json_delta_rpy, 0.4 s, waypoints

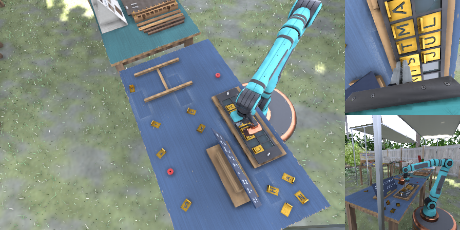R 409 103 904, 0 0 -100, -96 26 0, 3. Base. Camera 905 352 1918, -22 -44 -87, -80 60 -10

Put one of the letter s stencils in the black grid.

{"arm": {"position": {"x": -0.2, "y": -0.4, "z": -8.6}, "grip": 0.00}, "base": {"forward": 0.1, "left": 0.0, "turn_left": 0.0}}
